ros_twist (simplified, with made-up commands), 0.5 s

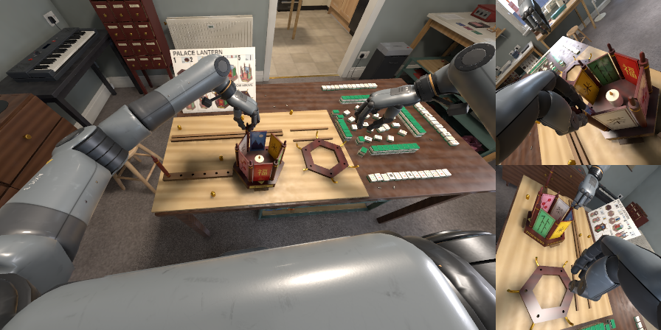R 452 -443 267, 1 0 -100, 57 82 1, 11, tips 17 33 123, 25 60 125, 6 60 124, -13 40 67. L 571 -72 196, -2 -3 -100, 26 96 -4, 6, tips 17 -35 123, 24 -58 125, 6 -58 125, -13 -42 57. Base. Head -8 58. Camera 119 -10 646, 53 -8 -84, -14 -99 0

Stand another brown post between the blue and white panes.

right_twist: {linear: {x: 0.000, y: 0.000, z: 0.000}, angular: {x: 0.00, y: 0.00, z: 0.00}}
right_gripper: {position: 0.010}
right_thumb: {thumb_x: 0.000, thumb_y: 0.000, thumb_z: 0.000}
right_index: {index_x: 0.000, index_y: 0.000, index_z: 0.000}
right_middle: {middle_x: 0.000, middle_y: 0.000, middle_z: 0.000}
right_ring: {ring_x: 0.000, ring_y: 0.000, ring_z: 0.000}
left_twist: {linear: {x: 0.000, y: 0.000, z: -0.017}, angular: {x: 0.00, y: 0.00, z: 0.00}}
left_gripper: {position: 0.000}
left_thumb: {thumb_x: 0.000, thumb_y: 0.000, thumb_z: 0.000}
left_index: {index_x: 0.000, index_y: 0.000, index_z: 0.000}
left_middle: {middle_x: 0.000, middle_y: 0.000, middle_z: 0.000}
left_ring: {ring_x: 0.000, ring_y: 0.000, ring_z: 0.000}
cmd_vel: {linear: {x: 0.000, y: 0.000}, angular: {z: 0.000}}
head: {pan: 0.00, tilt: 0.00}
